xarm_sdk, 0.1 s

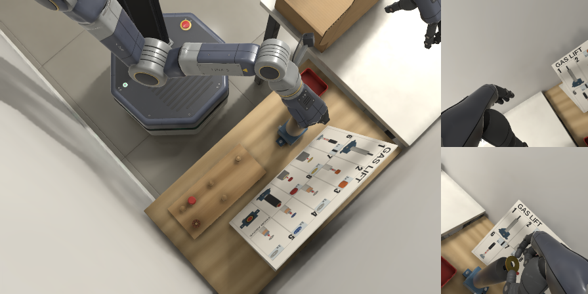R 577 16 248, 3 0 -100, 100 9 3, 15, tips 18 26 107, 17 67 108, 6 45 62, -10 43 56, -22 42 50. L 619 274 405, 0 0 -100, -100 0 0, 96, tips 15 12 123, 21 -106 124, 4 -106 125, -13 -107 122, -28 -104 102. Camera 613 -333 1351, -12 13 -98, 73 68 0
right.set_servo_cartesian([577.1, 16.3, 247.7, 178.0, -0.1, 95.3])
right.set_gripper_position(135)
right.move_thumb(17.6, 25.7, 106.9)
right.move_index(17.4, 66.5, 108.3)
right.move_middle(6.1, 45.4, 62.4)
right.move_ring(-10.1, 43.1, 55.8)
right.move_little(-22.0, 41.8, 50.5)
left.set_servo_cartesian([618.5, 274.4, 405.3, 179.9, 0.0, -90.0])
left.set_gripper_position(850)
left.move_thumb(15.0, 12.0, 123.1)
left.move_index(21.1, -105.6, 124.2)
left.move_middle(4.0, -106.2, 125.3)
left.move_ring(-12.6, -106.9, 121.5)
left.move_little(-28.2, -104.4, 102.2)

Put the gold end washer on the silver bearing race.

right.set_servo_cartesian([575.8, 16.2, 237.5, 177.9, -0.1, 95.3])
right.set_gripper_position(0)
right.move_thumb(15.6, 30.7, 104.9)
right.move_index(18.5, 59.9, 105.7)
right.move_middle(6.1, 44.6, 63.1)
right.move_ring(-10.4, 42.5, 56.1)
right.move_little(-21.4, 41.4, 50.8)
left.set_servo_cartesian([618.6, 274.4, 405.2, 180.0, 0.1, -90.0])
